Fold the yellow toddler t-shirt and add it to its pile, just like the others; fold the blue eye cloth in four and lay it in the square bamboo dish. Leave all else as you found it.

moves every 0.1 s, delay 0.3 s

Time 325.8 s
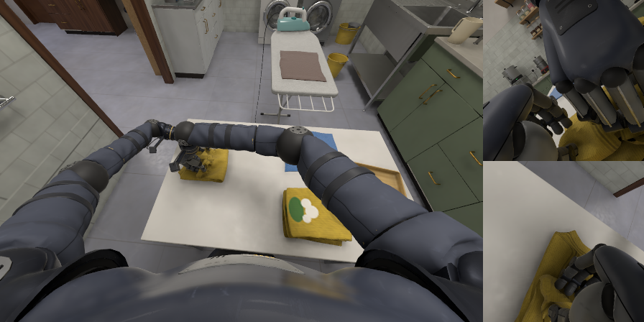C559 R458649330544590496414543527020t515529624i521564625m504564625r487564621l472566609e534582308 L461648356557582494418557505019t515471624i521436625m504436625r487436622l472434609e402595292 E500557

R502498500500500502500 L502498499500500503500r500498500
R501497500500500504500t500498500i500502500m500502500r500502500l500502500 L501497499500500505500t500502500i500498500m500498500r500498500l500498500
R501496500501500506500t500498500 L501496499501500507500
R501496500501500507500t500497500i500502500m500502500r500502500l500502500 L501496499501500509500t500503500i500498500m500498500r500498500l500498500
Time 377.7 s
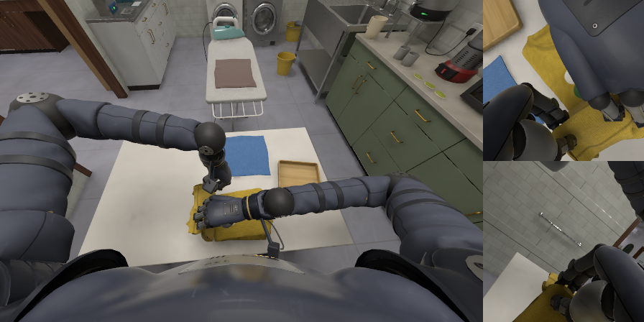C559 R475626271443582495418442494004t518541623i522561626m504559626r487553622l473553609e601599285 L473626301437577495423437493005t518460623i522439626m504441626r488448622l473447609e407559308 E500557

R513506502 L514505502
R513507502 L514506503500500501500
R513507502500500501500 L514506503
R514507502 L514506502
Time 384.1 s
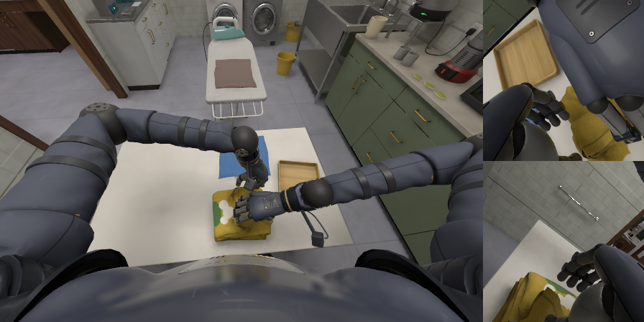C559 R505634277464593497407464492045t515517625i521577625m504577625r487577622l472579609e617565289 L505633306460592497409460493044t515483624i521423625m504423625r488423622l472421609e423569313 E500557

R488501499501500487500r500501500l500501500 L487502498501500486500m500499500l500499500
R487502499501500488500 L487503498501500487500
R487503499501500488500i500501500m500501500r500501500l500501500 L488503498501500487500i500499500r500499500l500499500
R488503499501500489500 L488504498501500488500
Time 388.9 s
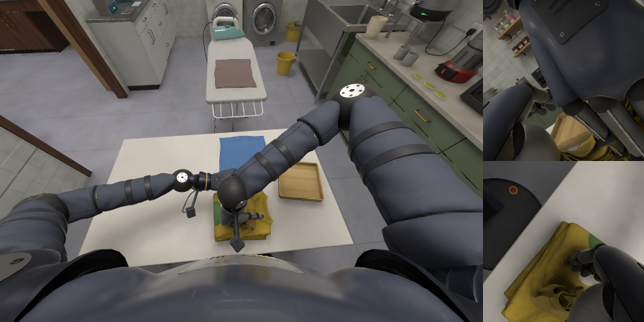C559 R505643278559581505419559493096t515490623i521604625m504604625r487604622l473600605e560561316 L505644304559581505420559494096t515511623i521396625m504396625r487395622l472398603e387599273 E500557

R513501501e513501498 L512500502
R513500501500500501500 L512499501500500501500
R512499501500500502500 L512499501500500502500
R512498501500500502500 L513498501500500502500
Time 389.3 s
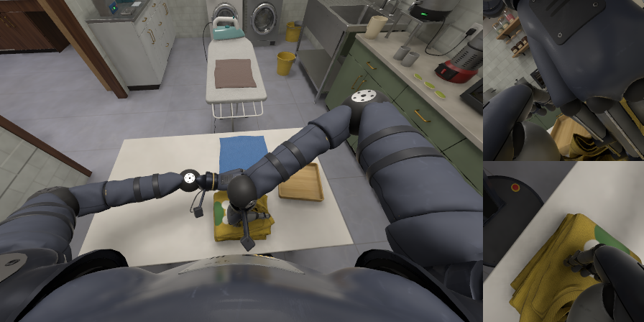C559 R510644278559581505419559493096t515490623i521604625m504604625r487604622l473600605e568563315 L510644304559581505419559494096t515511623i521396625m504395625r487395622l472398603e390599277 E500557

R512498501500500502500 L512498501500500502500
R511498501500500502500 L511498500500500502500
R510498501500500502500 L509498500500500503500
R509498500500500502500 L508498501
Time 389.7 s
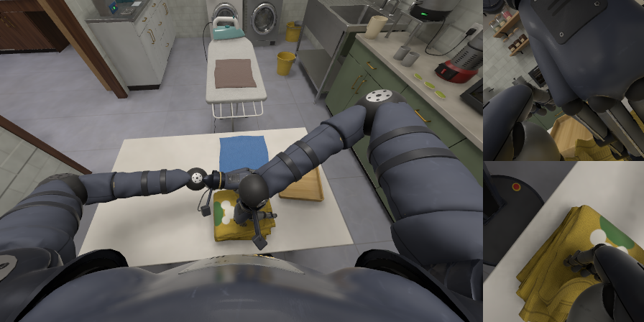C559 R515643279557582505418557493096t515490623i521604625m504604625r487604622l473600605e575562314 L515644304557582505418557493096t515511623i521396625m504395625r487395622l472398603e394595285 E500557

R508498501 L507498501500500502500
R506499501500500501500 L506499500
R505499500 L505498501500500501500
hold
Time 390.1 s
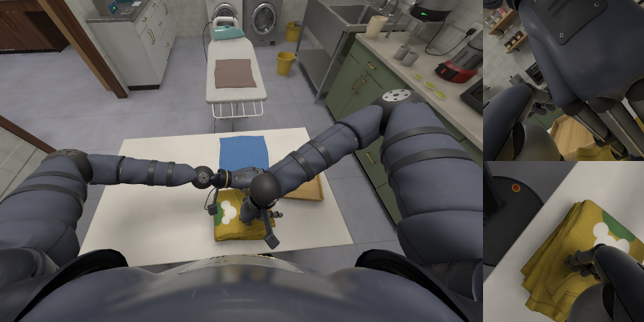C559 R520643279554584505416554493096t515490623i521604625m504604625r487604622l473600604e581561312 L519643305554584505416555494096t515511623i521396625m504395625r487395622l472398603e400586296 E500557

hold
R500500500
hold
hold
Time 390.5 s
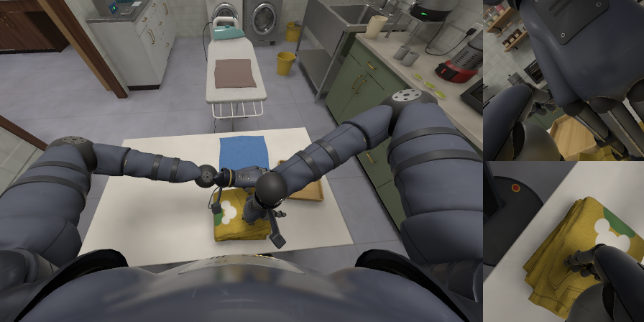C559 R522642279553585505416553493096t515490623i521604625m504604625r487604622l473600604e584560311 L521642305553585504416553493096t515511623i521396625m504395625r487395622l472398603e403582301 E500557

R502500500 L500500502
R504501501 L499501504
R505501501 L498501506
R505502501 L498502507
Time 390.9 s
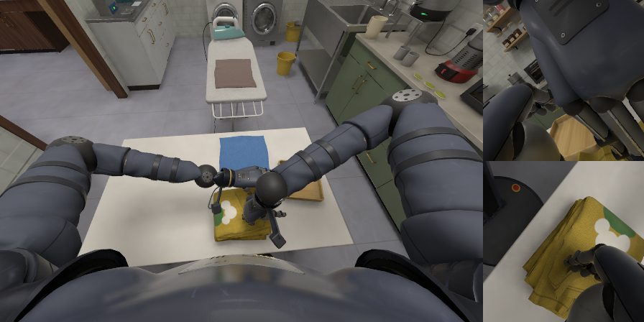C559 R522642279553585505416553493096t515490623i521604625m504604625r487604622l472601604e585560311 L521642305553585504416553493096t515511623i521396625m504395625r487395622l472398603e403582301 E500557

R504503501 L498503507
R504503501 L499504505
R503504501 L499504504
R502505500 L499505502
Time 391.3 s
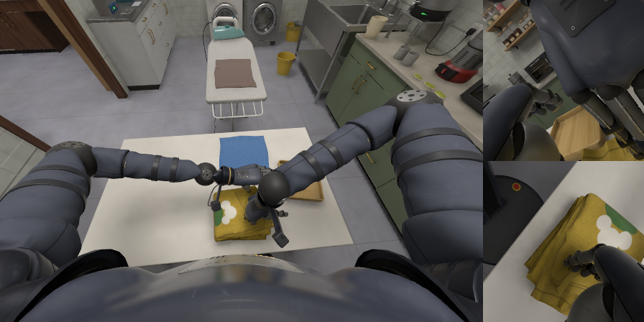C559 R524643280553585504416553493096t515490623i521604625m504604625r487604622l472601604e587560310 L521643307553585504416553493096t515511623i521396625m504395625r487395622l472398603e402585298 E500557

R501506500 L499506500
R501506500 L500506501
R501505500 L500505501
R500504500500500501500 L500504500
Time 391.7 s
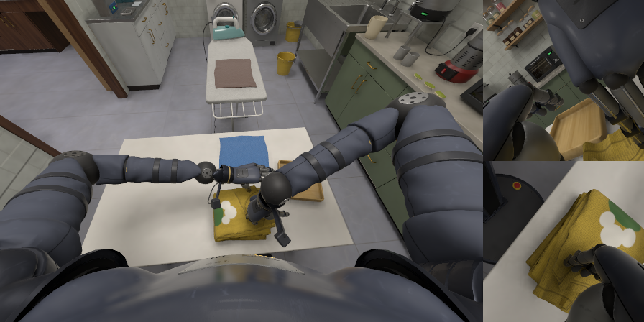C559 R525645280553585505416553493096t515490623i521604625m504604625r487604622l472601604e588561310 L520645309553585504416553493096t515511623i521396625m504395625r487395622l472398603e401589295 E500557

hold
R500501500
hold
hold
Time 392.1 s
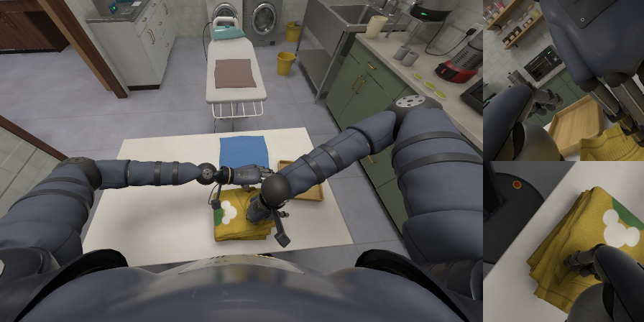C559 R525647280553585505415553493096t515490623i521604625m504604625r487604622l472601604e588563309 L520647309553585504416553493096t515511623i521396625m504395625r487395622l472398603e401593293 E500557

R501500500 L502500500t501499500
R502500500 L503500500
R503500499 L504500499
R503500499 L504500499
R504500500 L505500499
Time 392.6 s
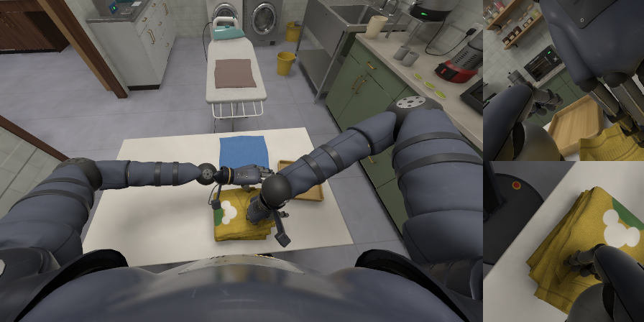C559 R525647280553585504415553493096t515490623i521604625m504604625r487604622l472602604e589563309 L520647309553585504416553493096t515511623i521396625m504395625r487395622l472398603e401593293 E500557

R504500500 L505500500
R504501500 L505500500
R504501499 L505501500
R504500499 L505500500
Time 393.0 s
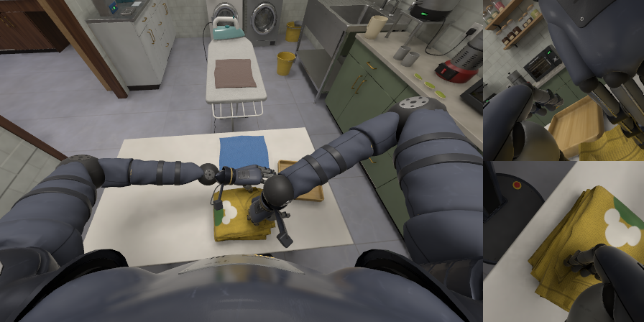C559 R526647280552585504415553493096t515490623i521604625m504605625r487604622l472602604e590563309 L522647309553585504416553493096t516510623i521396625m504395625r487395622l472398603e403592295 E500557

R503500499 L504500500t500500499
R503500500 L504500499t499501499
L503500499t499503498
R502500500 Lt499503499
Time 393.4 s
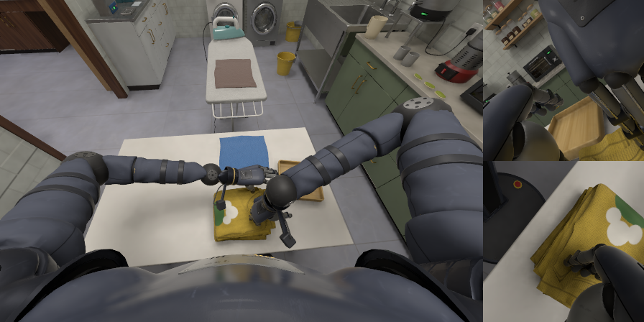C559 R528647280552585504415553493096t515490623i521604625m504605625r487604622l472602604e592563308 L524647309553585504416553493096t516510623i521396625m504395625r487395622l472398603e405591297 E500557

hold
L500500500t500499501
hold
Lt501498501
